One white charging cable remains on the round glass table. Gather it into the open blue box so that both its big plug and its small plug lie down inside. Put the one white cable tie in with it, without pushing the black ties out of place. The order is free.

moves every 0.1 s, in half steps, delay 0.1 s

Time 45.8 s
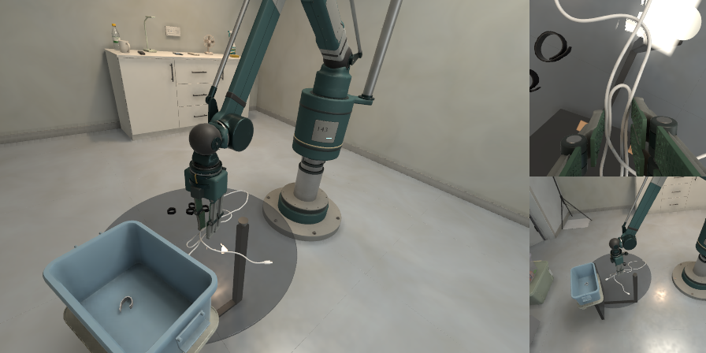C530 R466639400500600500591500459029e520445477

R502506498500500500490
R500506500500500500490
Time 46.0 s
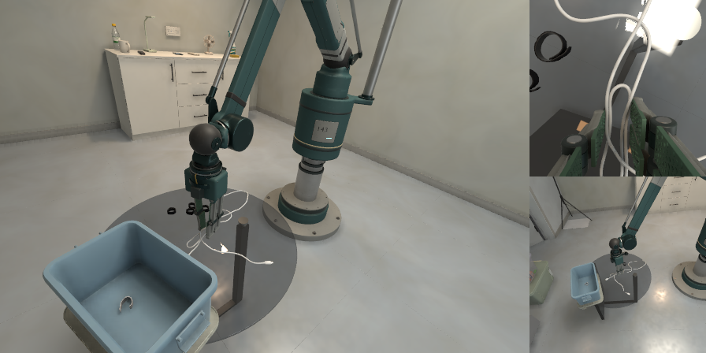C530 R467639400500600500591500459025e520445477

R500506500500500500490
R500506500500500500490
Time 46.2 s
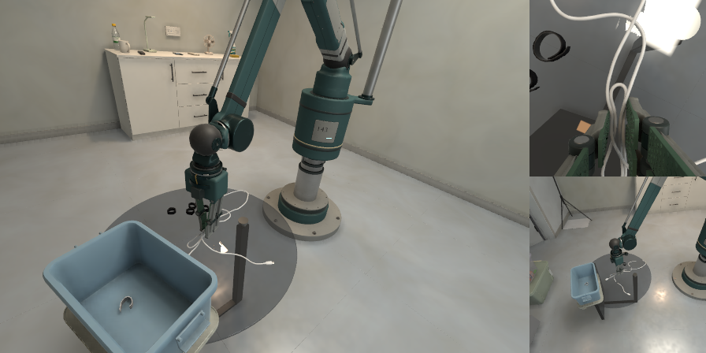C530 R467639400500600500591500459020e520445477

R500506500500500500491
R498504500500500500494
